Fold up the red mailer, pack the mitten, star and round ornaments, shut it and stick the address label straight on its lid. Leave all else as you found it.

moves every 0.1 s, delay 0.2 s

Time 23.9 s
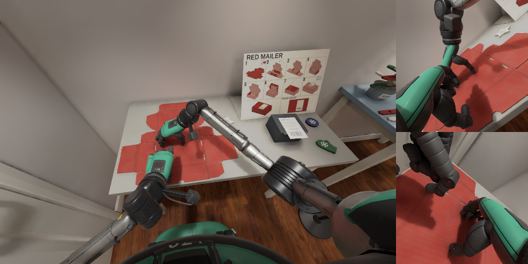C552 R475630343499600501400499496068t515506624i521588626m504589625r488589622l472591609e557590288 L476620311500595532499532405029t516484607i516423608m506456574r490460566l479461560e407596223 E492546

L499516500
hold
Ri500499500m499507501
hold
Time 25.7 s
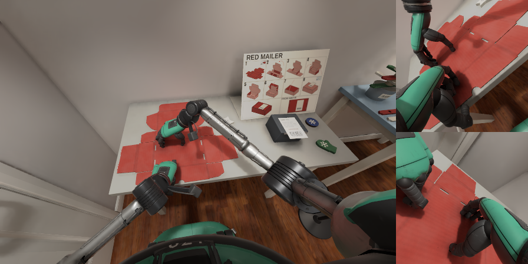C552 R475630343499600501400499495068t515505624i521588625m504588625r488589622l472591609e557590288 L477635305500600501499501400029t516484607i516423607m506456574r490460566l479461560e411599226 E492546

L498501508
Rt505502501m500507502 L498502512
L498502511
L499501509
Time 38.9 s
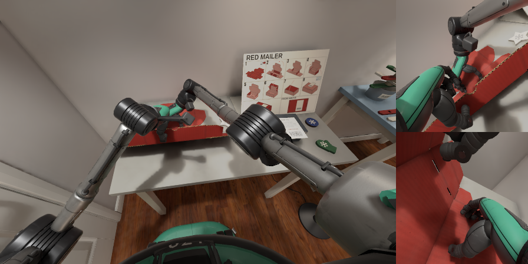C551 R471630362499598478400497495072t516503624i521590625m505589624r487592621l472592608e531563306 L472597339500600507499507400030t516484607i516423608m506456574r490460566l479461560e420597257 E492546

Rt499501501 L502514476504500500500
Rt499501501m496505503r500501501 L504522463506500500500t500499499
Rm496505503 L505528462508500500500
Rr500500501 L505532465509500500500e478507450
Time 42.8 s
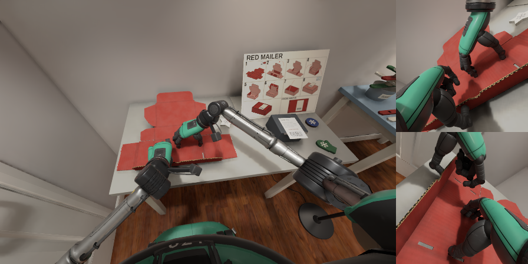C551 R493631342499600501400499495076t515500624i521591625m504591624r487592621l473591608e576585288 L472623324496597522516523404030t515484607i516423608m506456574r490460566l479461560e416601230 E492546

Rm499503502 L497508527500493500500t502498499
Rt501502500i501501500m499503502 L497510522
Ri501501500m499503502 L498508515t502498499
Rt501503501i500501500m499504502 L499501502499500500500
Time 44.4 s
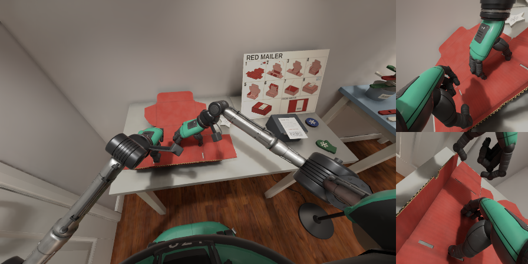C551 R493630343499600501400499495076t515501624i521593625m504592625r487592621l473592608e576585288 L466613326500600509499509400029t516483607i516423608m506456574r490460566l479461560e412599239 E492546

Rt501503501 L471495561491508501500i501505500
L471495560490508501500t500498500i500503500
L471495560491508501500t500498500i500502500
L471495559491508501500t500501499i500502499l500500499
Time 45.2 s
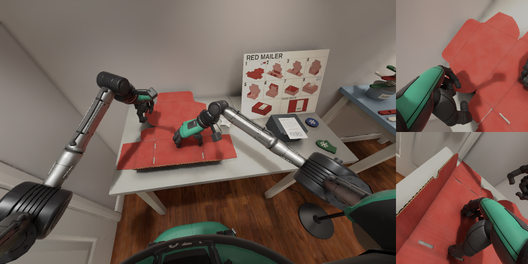C551 R493630343499600502400499496076t515501625i521593625m504592625r487592621l473592608e576585288 L447610366496599485480484403015t517476605i518433606m506457573r490460565l479461559e415585272 E492546

L485513545
Rt500503500 L490518539500501501500
Rm499507502 L493524529
L495529520
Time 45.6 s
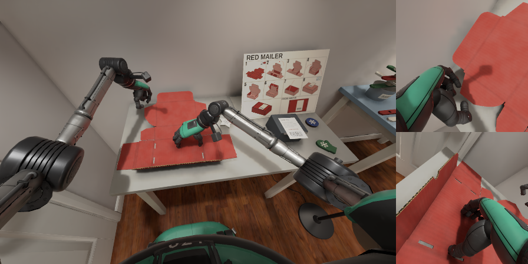C552 R493630343499600501400499495076t515501625i521593625m504592625r487592621l473592608e576585288 L441613385495597478474477406018t517477607i517430608m506457574r490460566l478461560e424569290 E492546

Rm499507502 L497529507
L501520493
L502510483501502501500
L500490481500511500500
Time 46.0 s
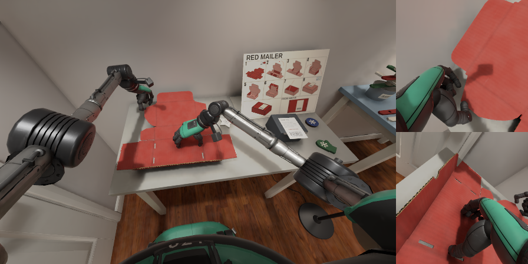C552 R493630342499600501400499495076t515502624i521593625m504592625r487592621l473592608e576585288 L440623390494597478473477406019t517477607i517430608m506457574r490460566l478461560e433557297 E492546

L499470483500521499500
Rt500503501m499508501 L499459480502523498500
L501459473504520497500
L502461465504520497500
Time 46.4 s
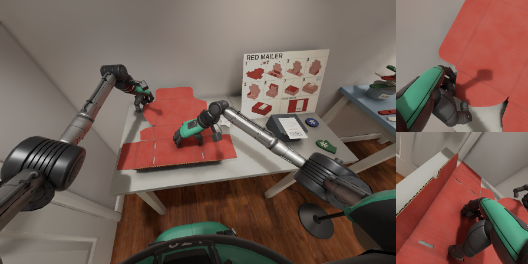C551 R493630343498600501400499495076t515501624i521593625m504592625r487592621l473592608e576585288 L440616383490598481457479413019t517477607i517429608m506457574r490460566l478461560e425569290 E492546

L504464459503521496500i499500500e472512477
L505472456502517496500
L504482462501510497500
L500499497499503499500i500501499
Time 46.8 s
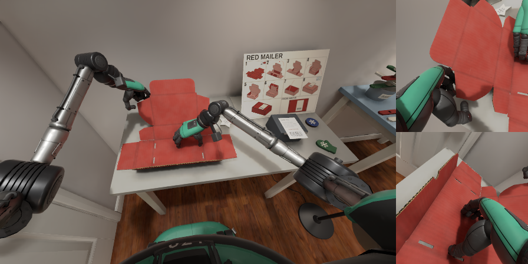C552 R493630342499600501400499495076t515501625i521593625m504592625r487592621l473592608e576585288 L440600368490599491434487426019t517477607i517429608m506457574r490460566l478461560e413575281 E492546

L496516535497497501500
Rm500509501 L494531554495493502500
Rt501502500 L494537551496492503500i500501500
L496526531498494502500
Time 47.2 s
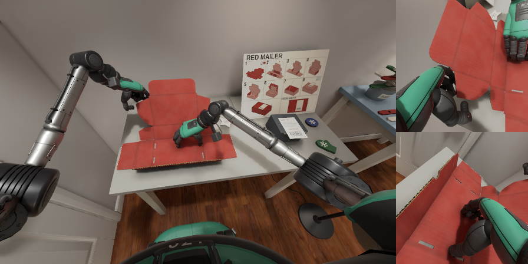C551 R493630343499600501400499496076t515502625i521593625m504592625r487592621l473592608e576585288 L440601370490599490432486428019t517477607i517429608m506457574r490460566l478461560e412576279 E492546

L498510513i500501500
hold
L499500502501500501500
hold
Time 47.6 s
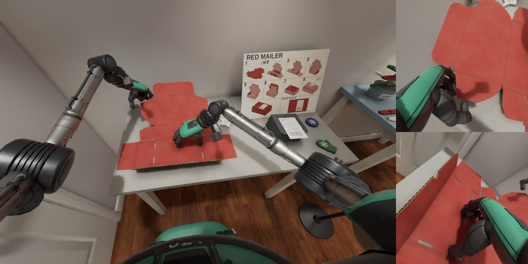C552 R493630343499600501400499495076t515502624i521593625m504592625r487592621l473592608e576585288 L439609380489598486437482424019t517477607i517429608m506457574r490460566l478461560e420569288 E492546

R501512499t500499500i500502500m499511501r500503500l500504498
R502502500498501499500t500492500i500508500m499518500r500508500l500507497
R507491501499503499500t500489500i500506501m499521500r500508500
R525481498499508499500i500505500m500518498r500506500l499507497
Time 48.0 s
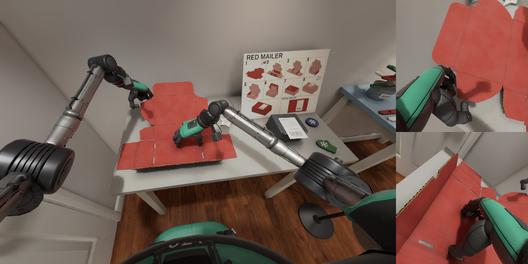C552 R493630342499600501400499496077t515502625i521594625m504593625r487594621l473593608e576585288 L439609380488598487437482424019t517477607i517430608m506457574r490460566l478461560e420569288 E492546

R545476495500515499500t500497500m501498500
R559485494500526500500m501490500 L501499499
R561495498499536500500m500490501
R551503501499541500500t500501500m500494500 Li500499500
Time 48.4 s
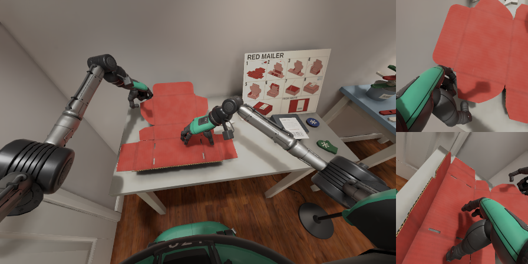C552 R506623340500600501401500511096t515491624i521601625m504610625r487601621l472601604e586583283 L439610380489598486437482424019t517477607i517430608m506457574r490460566l478461560e420569287 E492546

R537506502499542500500
R524508502500541500500
R517509502500540500500
R513510501500540499500 Li500501500
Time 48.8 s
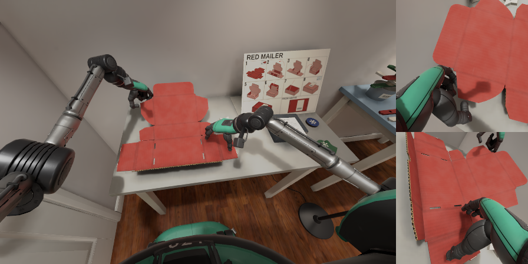C552 R525624340500600500422500563094t515492624i521601625m504601625r487602621l472601604e603580268 L439610380489598486437482424019t517477607i517429608m506457574r490460566l478461560e420569288 E492546

R511510501500538499500
R506512501500525499500
R502515501
R500518500
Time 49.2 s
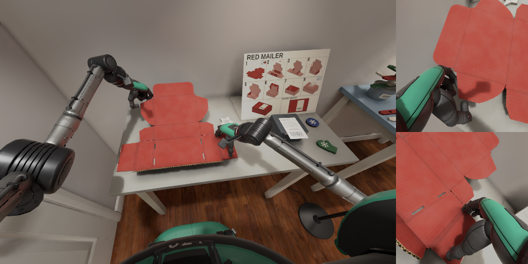C552 R530628341499600500465500594094t515492624i521601625m504601625r487602621l472601604e601585260 L439610380489598486437482424019t517477607i517429608m506457574r490460566l478461560e420569288 E492546

R500518499 L501497497500501499500
R500518498m500502501 L504484480502504498500
Rm500503502 L506470461504507496500
Rt501502501m500504502 L508469446505509495500
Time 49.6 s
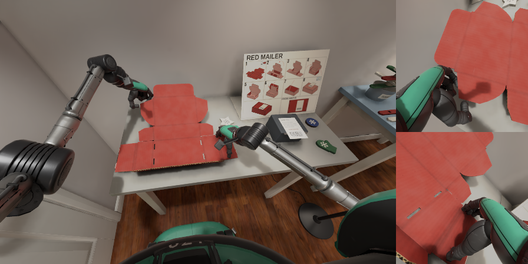C551 R530631343499600502469498595094t514491624i521601625m504599624r487602621l472601604e599587259 L440608379489599487436483425019t517477607i517429608m506457574r490460566l478461560e420569288 E492546

Rt501503501m500505502 L509475440505509494500
Rt501504501m500506502 L510488438505507493500
Rm500507502 L510498437503506494500
Rt502504501 L511511440500507496500i500500499
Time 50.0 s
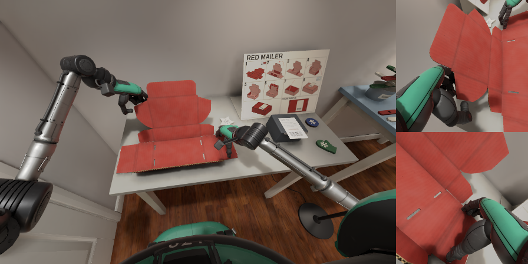C551 R530631343500600503469497595094t514491624i521601625m504598624r487602621l472601604e599588260 L442597357495600498428495431019t517477607i517429608m506457574r490460566l478461560e409580273 E492546

Rm501508502 L511521445498508500500
Rt502504501m501508502 L514533457496513503500
L518542470494518506500
Rt503504502m501508502 L519547482493521508500
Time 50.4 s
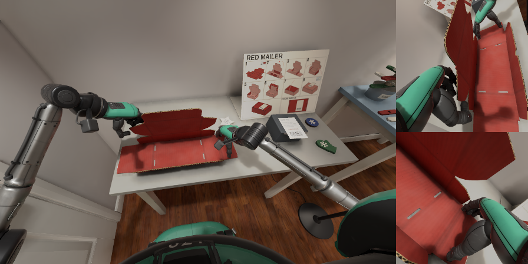C551 R530631343500600503469497595094t514491624i521601625m504599625r487602621l472601604e599588260 L446601334498600500422499438019t517477607i517429607m506457574r490460566l478461560e401588253 E492546

Rm501509502 L517545490494520509500i500500501
L511529497496513506500t499499499i500500502
R501518498t503504501m501510501 L504509502t498498499
L494485508500493497500i499497504e501501500
